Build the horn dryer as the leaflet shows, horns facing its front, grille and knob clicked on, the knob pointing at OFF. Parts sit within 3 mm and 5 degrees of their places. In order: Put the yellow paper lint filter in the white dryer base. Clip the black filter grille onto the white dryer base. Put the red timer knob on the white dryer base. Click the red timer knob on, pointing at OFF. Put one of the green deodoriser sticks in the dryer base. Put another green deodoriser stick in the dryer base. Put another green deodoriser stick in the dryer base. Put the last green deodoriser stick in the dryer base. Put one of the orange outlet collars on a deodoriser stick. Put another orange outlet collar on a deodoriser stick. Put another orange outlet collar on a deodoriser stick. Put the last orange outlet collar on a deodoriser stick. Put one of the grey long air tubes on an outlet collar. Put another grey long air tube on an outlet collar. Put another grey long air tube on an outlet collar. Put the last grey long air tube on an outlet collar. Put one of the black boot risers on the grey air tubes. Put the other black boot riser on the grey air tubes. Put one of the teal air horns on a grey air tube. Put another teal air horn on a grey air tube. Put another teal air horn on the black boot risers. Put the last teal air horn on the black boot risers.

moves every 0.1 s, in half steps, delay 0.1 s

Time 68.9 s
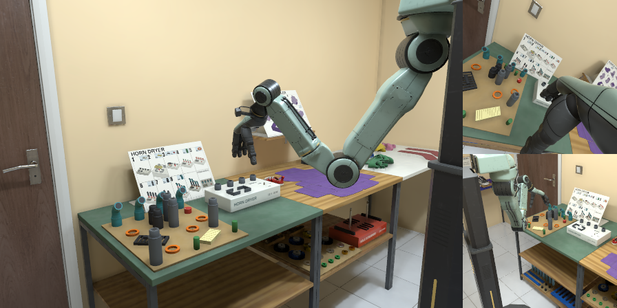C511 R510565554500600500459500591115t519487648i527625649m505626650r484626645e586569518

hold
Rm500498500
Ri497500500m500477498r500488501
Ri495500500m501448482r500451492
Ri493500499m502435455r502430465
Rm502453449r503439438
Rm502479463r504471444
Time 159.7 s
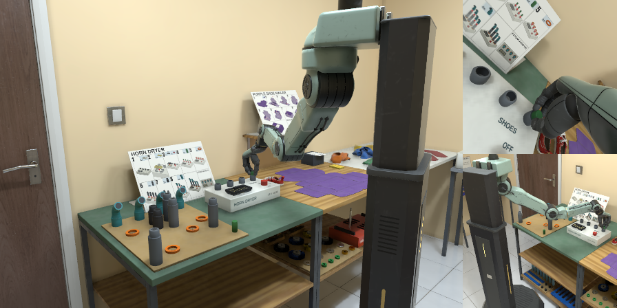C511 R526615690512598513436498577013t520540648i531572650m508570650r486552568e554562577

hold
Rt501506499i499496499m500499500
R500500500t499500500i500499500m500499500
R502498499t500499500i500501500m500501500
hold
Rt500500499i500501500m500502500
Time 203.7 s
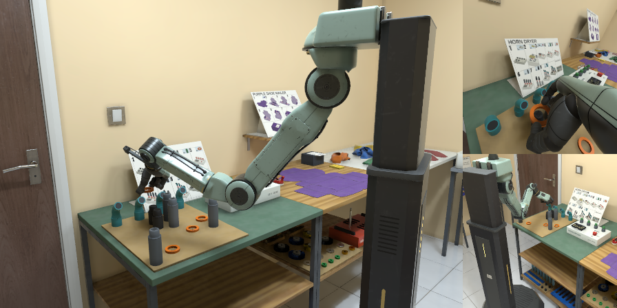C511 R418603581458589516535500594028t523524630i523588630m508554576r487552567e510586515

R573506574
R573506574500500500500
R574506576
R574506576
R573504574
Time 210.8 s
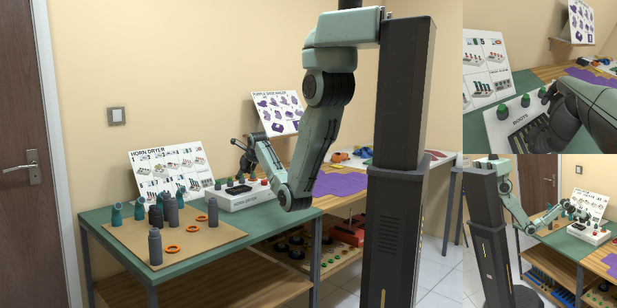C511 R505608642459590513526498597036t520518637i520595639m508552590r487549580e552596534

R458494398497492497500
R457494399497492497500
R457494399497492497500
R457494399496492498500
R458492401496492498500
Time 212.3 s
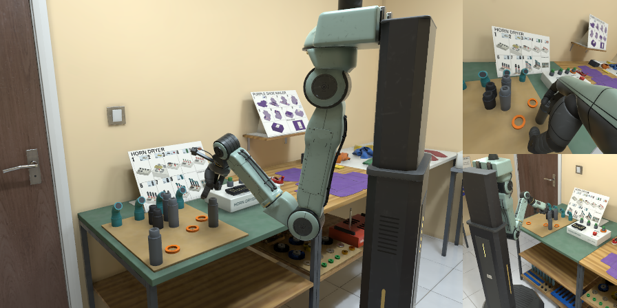C511 R471601555465594504508499600036t520518637i520595639m508552590r487549580e555604499

R457498399497492497500
R454506402497492497500
R453526416497492497500
R453550435
R456574459497496500500
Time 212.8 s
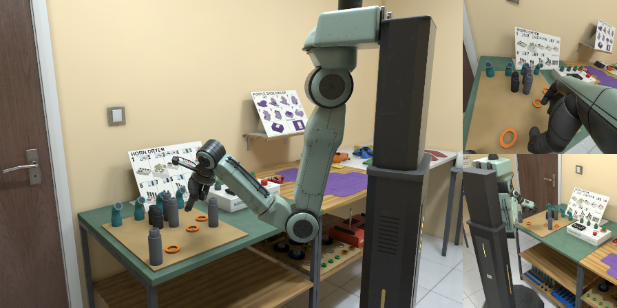C511 R460604532467594502503499600036t520518637i520595639m508552590r487549580e551604496

R459592477
R464596492
R469590498
R476570500
R483550499
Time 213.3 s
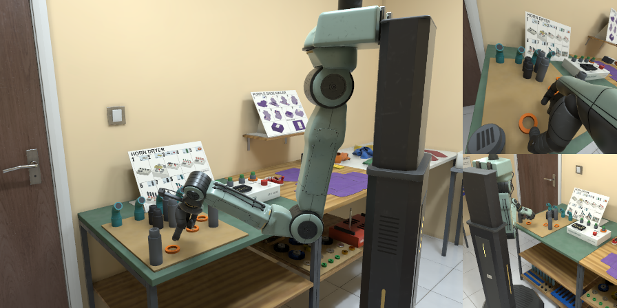C511 R449630528468595501501500600036t520518637i520595639m508552590r487549580e553604495

R489534499
R494522500500500500500
R497510500
hold
hold
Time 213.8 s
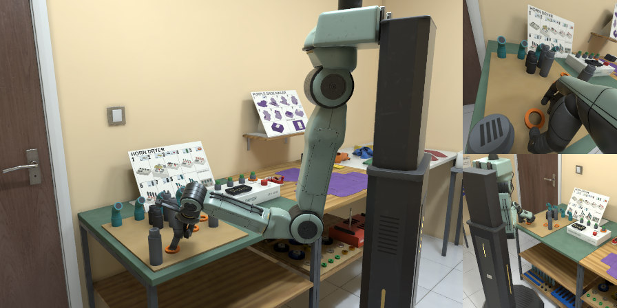C511 R447635528467595501502500600036t520518637i520595639m508552590r487549580e553604495

R498506501
R496512501
R494518500
R493524501
R494522502
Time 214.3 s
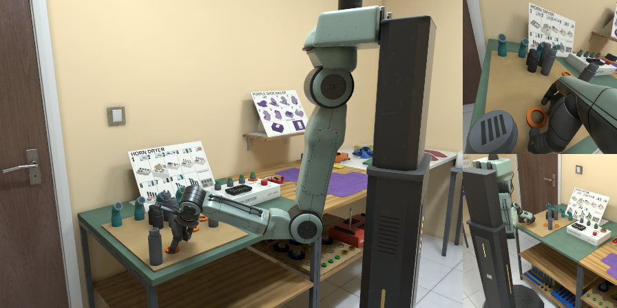C511 R446639528468595501501500600036t520518637i520595639m508552590r487549580e553604495

R496514501t501502496i501498497
R499516498t502506492i502495492
R498520501499500498500t502509493i502491493
R498518501t501511495i502490495
R500516500t500506500i501493499
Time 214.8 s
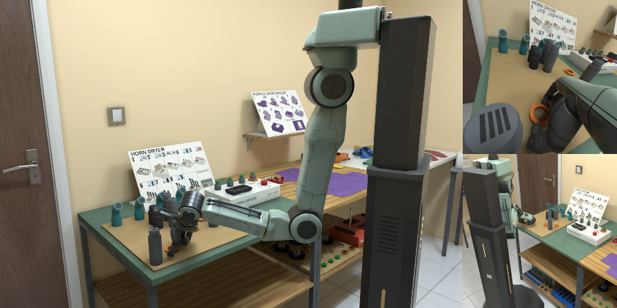C511 R445642528468595500501501600027t522524629i522589631m508552590r487549580e552604495

Ri501493499m500500498r500500498
R502514499t500513499i502485496m500499496r500500496
Rt500521496i503479492
Rm500500496r500500496
Rt501523492i504477491m500500496r500500497
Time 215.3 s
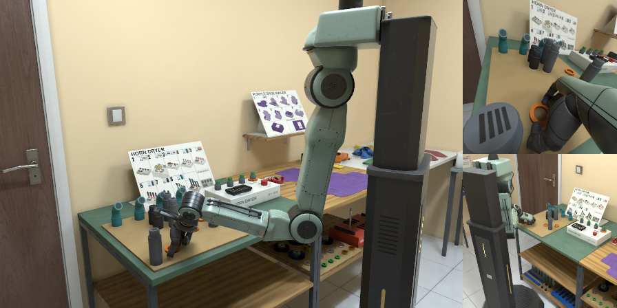C511 R445642528467594500501501600025t523525630i522588630m508551586r487549576e552604495

Rm500500496r500500497
Rm500500496r500501497
R504504499
R507494499m500500496r500501497
R510484499
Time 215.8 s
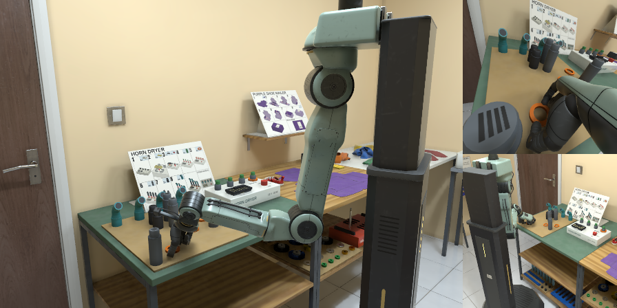C511 R446642528468595500501501600026t523525630i522588630m508552580r487550571e553604495

R511472501m500501497r500501497
R514462501
R517452501
R523434499t501523491m500502499r500501499
R530414501
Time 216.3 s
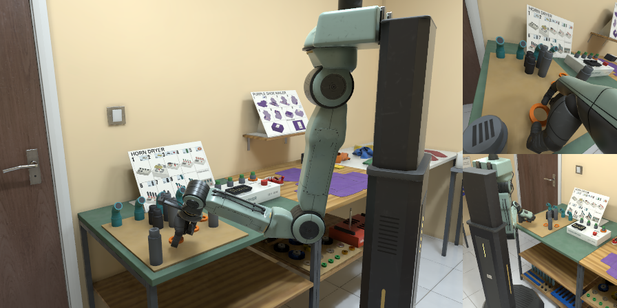C511 R451629528468595500501501600026t523525630i522588630m508553577r487551568e554604495

R535406507
R537408518500500500500
R540424542
R540444564500502500500
R540470582
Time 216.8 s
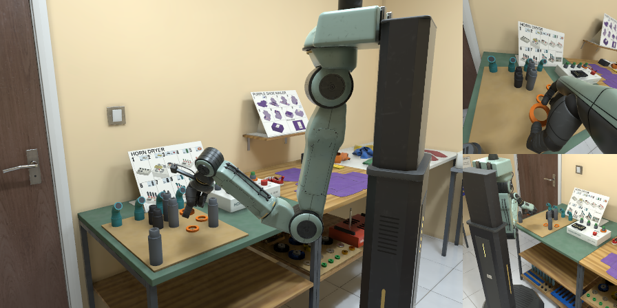C511 R461607537467594500502501600027t523525630i522588630m508554576r487551568e553604497

R539488596502504499500
R537498600
R536502602502504499500
R536506602502506499500
R534506603
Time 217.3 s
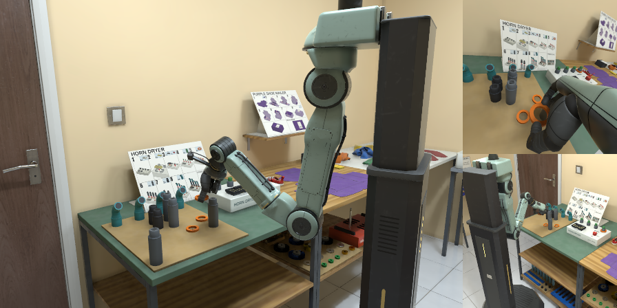C511 R472606564468595500505502600027t523525630i522588630m508554576r487551568e554604501

R534504603503504500500
R534502603
R535504600503504500500
R535504600503506500500
R536506602
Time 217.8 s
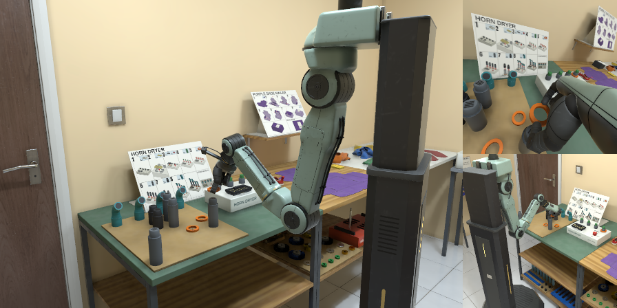C511 R482607592468595501508501600027t523525630i522588630m508554576r487551568e552603510

R534504603501504502500
R534504603501506502500
R534504603
R534504603502504499500
R535504600502504499500
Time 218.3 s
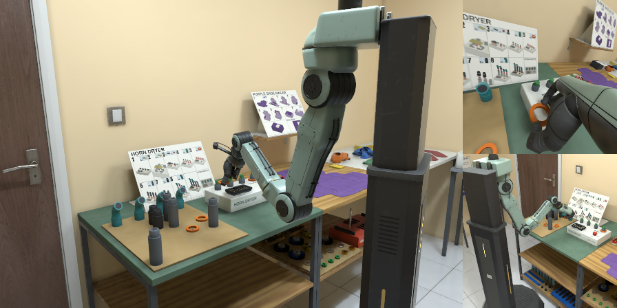C511 R490608618467594502510502599027t523525630i522588630m508554576r487551568e549600522

R535504600503504500500
R534504603503506500500
R534504603
R534504603503504500500
R536504602503504500500
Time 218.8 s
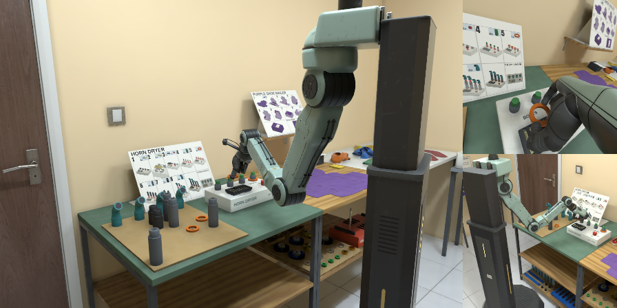C511 R500610646468595503513502599027t523525630i522588630m508554576r487551568e548593539

R535504600503504500500
R532502597503506500500
R528502590
R524506570
R517508546502504499500
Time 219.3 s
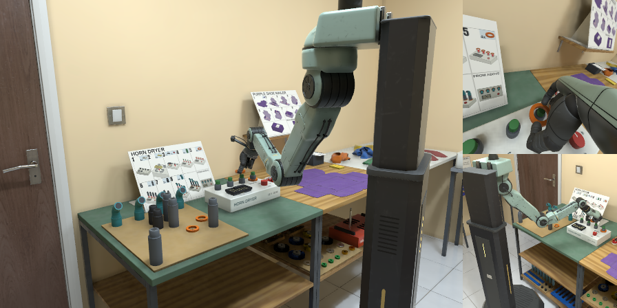C511 R509611673468594504516501599027t523525630i522588630m508554576r487551568e549581558

R505512524
R499516508
hold
hold
R500500500
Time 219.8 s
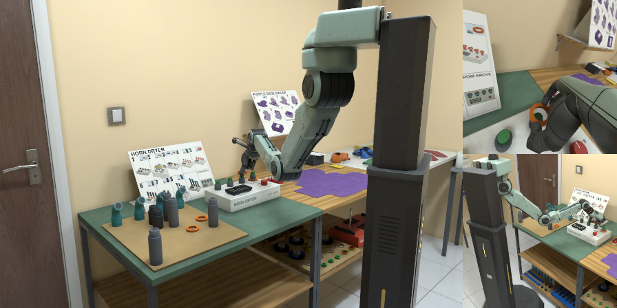C511 R511614677468595505518501598027t523525630i522588630m508554576r487551568e549577562

hold
hold
R499506498497500503500
R499510498495500504500
R499514498497500503500
R499518498
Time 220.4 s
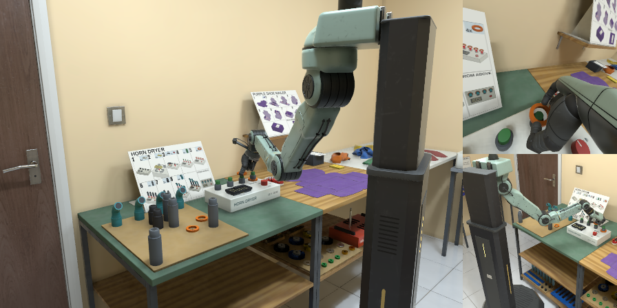C511 R511616677466594503518503598027t523525630i522588630m508554576r487551568e549577563

R499520498498500501500
R500522500
R500524500
R500526500
R502526499
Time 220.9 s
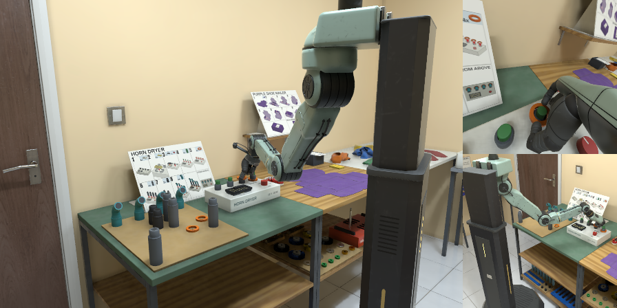C511 R510622677466594502518504598027t523525630i522588630m508554576r487551568e550577562

R502524499
R500522500
R498516501
hold
R500506497t500523490i503478492
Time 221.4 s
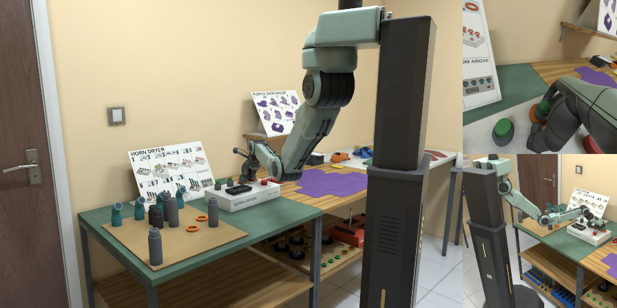C511 R510627677466594503518504598027t523525630i522588630m508554576r487551568e550578562

hold
hold
R500502497t501512496i502488497
R499498498t501500500i500499500
R500494500t501499501i500501500
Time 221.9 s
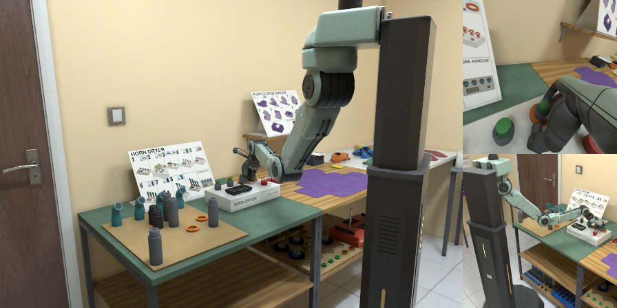C511 R510627677466594502518504598027t522525629i522588630m508554576r487551568e550578562

R500490500
Rt499499500
R500496500t499498500i500501500
Rt498494505i498504506m500500501r500500501
Rt497495506i498505508m500499506r500498505
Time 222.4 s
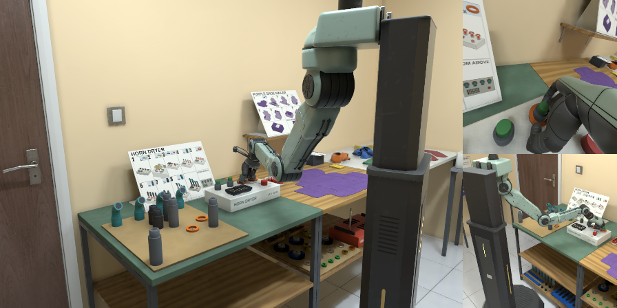C511 R510625677466594502518504598032t522521631i521591632m508554576r487551568e550578562

Rt498498504i499503505m500500507r500499506
R499500498t499500502m500500507r500499506
R500492500m500500506r500499506
R500476500m500499505r500499506
R497450497m500499505r500499504
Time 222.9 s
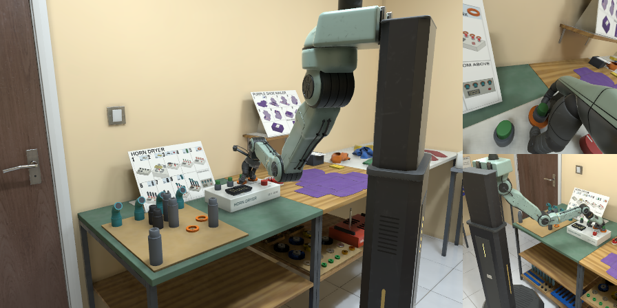C511 R510623677466594502518504598036t520519636i520594637m508554586r487549576e550578562

R494432490500498500500t500499501i500501501m500499503
R489438478500490500500
R481458466500480500500r500500501
R472478456500470500500
R467490447500464500500
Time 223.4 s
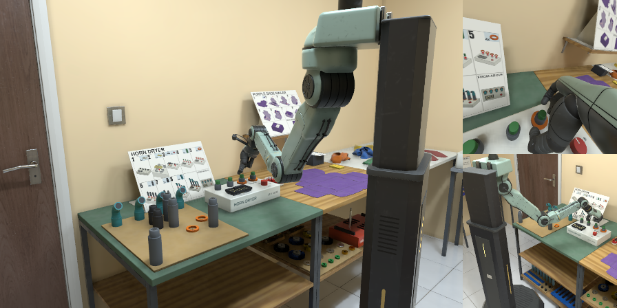C511 R506609670466594499504503600037t520518637i520595638m508553589r487549580e550580560

R464496438500462500500
R462498435498462501500
R459500435498462501500
R459500435501462502500
R460502434498462501500
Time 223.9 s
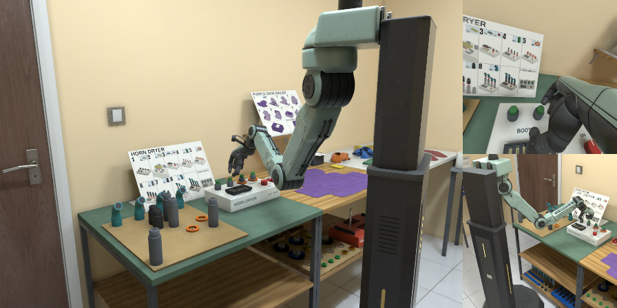C511 R497608654468594489472502596037t520518637i520595638m508552589r487549580e550584555

R460500436498462501500
R460500436500462500500
R460502434500462500500
R459500435498462501500
R459500435498462501500
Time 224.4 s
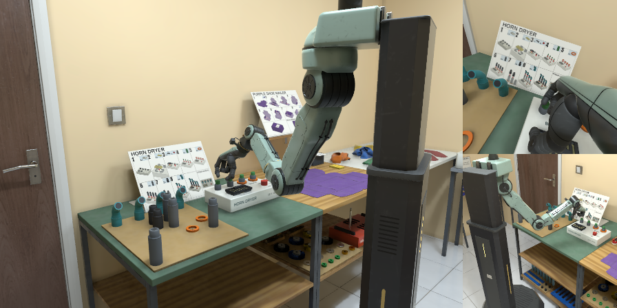C511 R486608635474595480440501580037t520518637i520595638m508552589r487549580e548587550

R460500434498462501500
R462500435498462501500
R460502436500462500500
R460504436500462500500
R464512441498462501500
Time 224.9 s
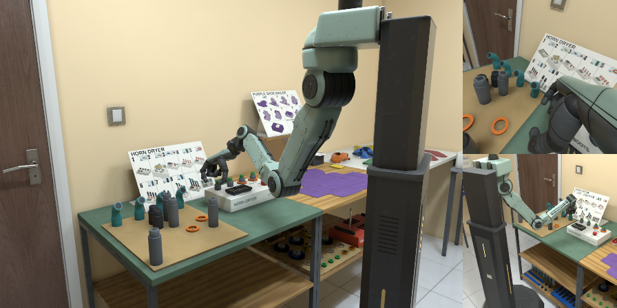C511 R475608615484595472414501551037t520518637i520595638m508552589r487549580e544588547

R468522448498466501500
R473542451498478501500
R478562453
R481578461
R488584468
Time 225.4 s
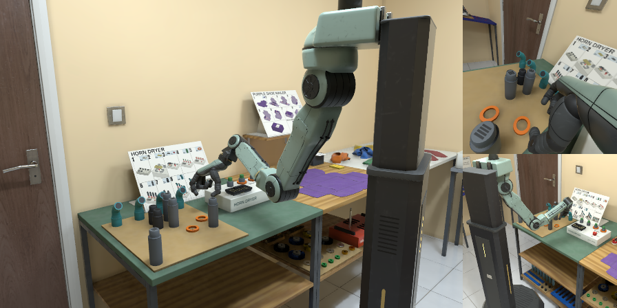C511 R468622602489594469406500535037t520518637i520595638m508552589r487549580e543591540

R493570477
R494548484
R496530490
R498520494
R499512496
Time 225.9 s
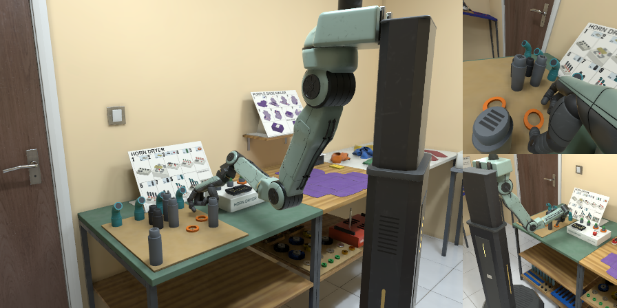C511 R466635597489594469406500535037t520518637i520595638m508552590r487549580e544594535

hold
hold
hold
R500504500
R499510498
R498518494503500500500
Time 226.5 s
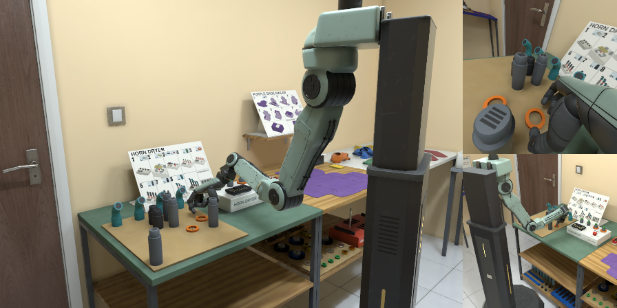C511 R466636597488594469407500536037t520518637i520595638m508552590r487549580e544594534

R496522493
R496518493
R499514496t501502496i501498497
R500514497t502506492i502494492
R499518498t502509493i502492493
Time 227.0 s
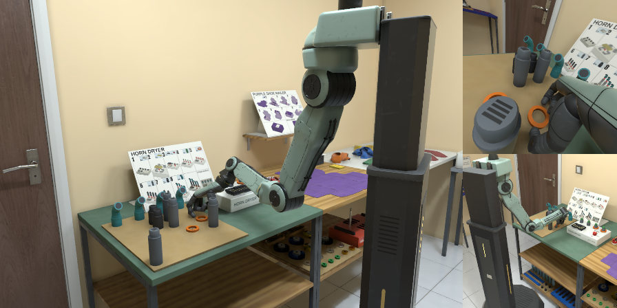C511 R465640596488595470407500535037t520518636i521594637m508552590r487549580e545595533

R499516498t501511496i501491496
R499514498t499503501i500498500
R499514498t499510500i501489497m500500497r500500497
Rt500519498i503481494m500500496r500500496
Rt500522496i504479492
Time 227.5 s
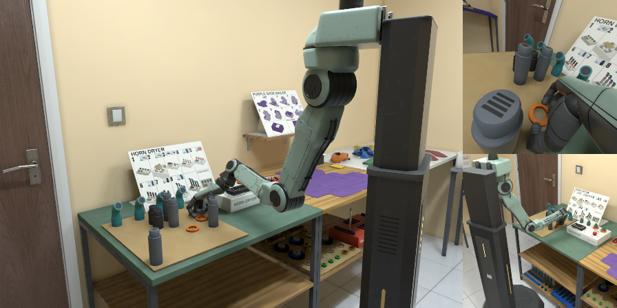C511 R465642596488595470407499536029t523523630i522589631m508553589r487549579e545595533

Rt500523494i504479491m500500496r500500497
Rt500524491m500500496r500500497
Rm500500496r500500497
R499512498m500500496r500500497
R501504502m500500496r500501497
